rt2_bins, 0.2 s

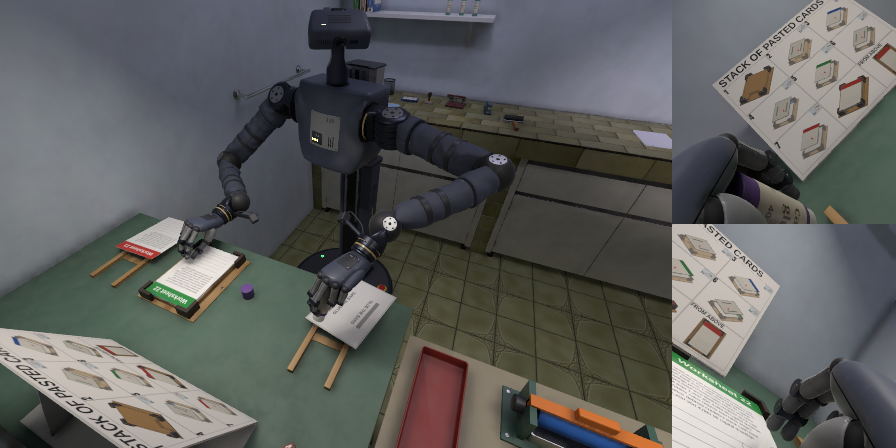R 635 -91 866, 72 4 -69, 69 4 72, 12, tips 15 34 124, 23 61 126, 7 61 126, -10 40 66, -21 39 59. L 589 371 943, 43 -6 -90, -89 12 -44, 23, tips 15 -28 124, 24 -66 125, 6 -67 125, -10 -43 56, -22 -42 51. Base. Camera 922 656 1506, -63 -48 -61, -61 80 1

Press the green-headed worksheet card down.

0 143 131 125 128 128 128 220 128 128 128 128 128 128 128 128 128 128 128 128 128 128 128 128 128 128 128 128 128 232 128 128 128 128 128 128 128 128 128 128 128 128 128 128 128 128 128 128
